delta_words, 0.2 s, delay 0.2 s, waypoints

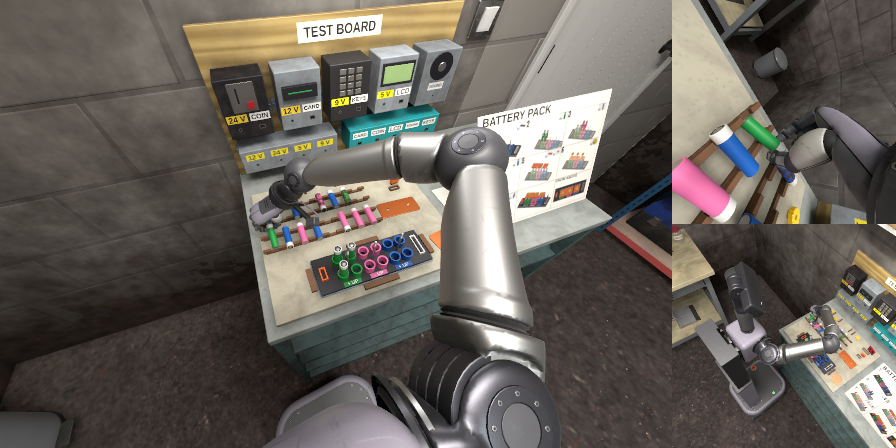R -170 498 375, -8 97 24, -94 1 -34, 6, tips 12 25 104, 13 51 105, 6 37 57, -9 35 50. Base. Head -25 52. Camera 1386, 0 79 61, 100 0 0

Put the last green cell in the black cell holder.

R right 9 up 21 near 28 tipnear 3 tipright 1 close 6t501505499i501493499m500500500r500500500 B500500500
